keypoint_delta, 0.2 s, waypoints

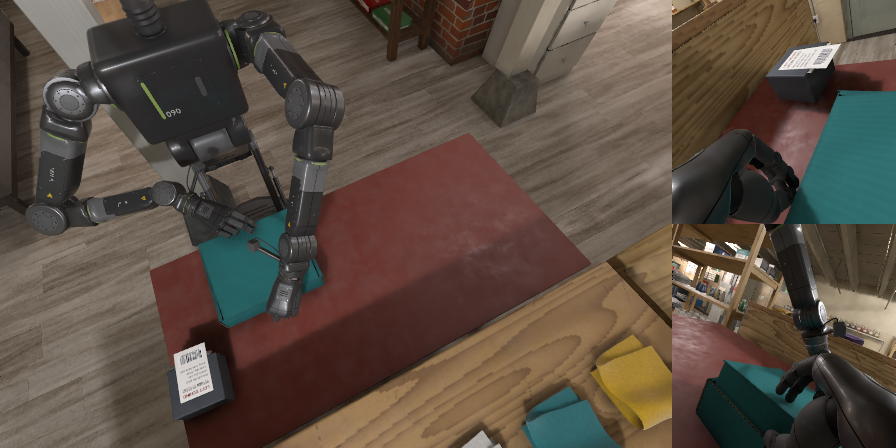R -290 830 456, 62 78 -7, 65 -56 -52, 39, tips 15 20 124, 24 75 125, 6 74 125, -10 40 66, -21 39 59. L -194 884 237, -16 99 5, 27 0 96, 0, tips 16 -41 124, 24 -50 125, 6 -50 125, -10 -41 60, -21 -40 55. Base. Camera 932, -4 88 48, 100 5 0

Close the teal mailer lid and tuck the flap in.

R498504505502497499496503503t500500500i500500500m501497498r500500500l500500500 L500500500t501498499i499502499m500501500r500500500l500500500 B500500500
